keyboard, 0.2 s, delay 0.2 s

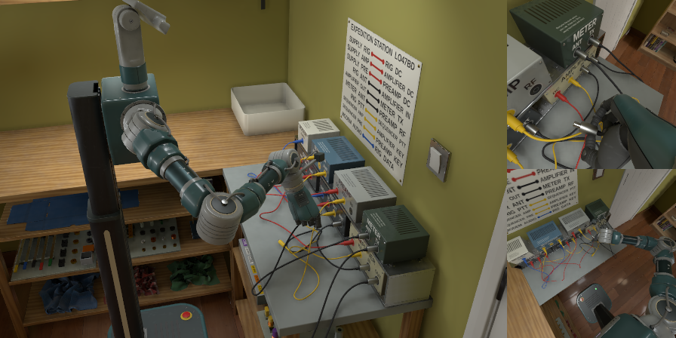R 163 908 1232, 16 88 44, 39 36 -85, 3, tips 18 34 105, 19 60 107, 6 44 63, -10 42 56, -22 41 51. Base. Camera 1031, -1 51 86, 100 1 0

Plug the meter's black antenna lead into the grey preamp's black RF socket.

> d9 w3 e2 x3
